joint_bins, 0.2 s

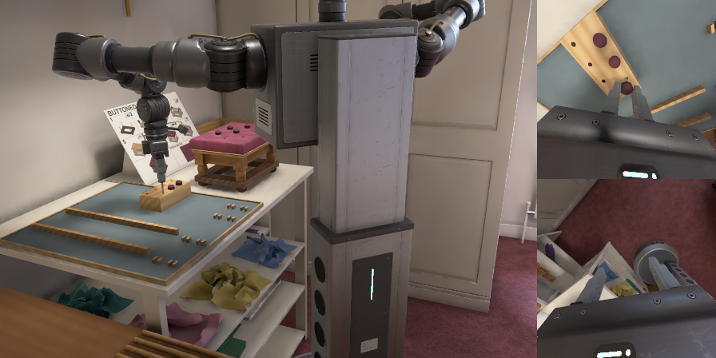R joints 125 57 -124 121 -78 14 39, 430 -399 253, 0 0 -100, -93 -36 0, 75. L joints 101 62 -122 124 -69 -7 60, 390 398 111, 0 0 -100, -100 -1 0, 21. Torso joints 774. Base. Camera -1024 529 575, 89 -30 -33, -33 -94 -3

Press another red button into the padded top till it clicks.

128 128 128 128 128 128 128 174 132 129 130 130 124 132 130 27 128 128 128 128
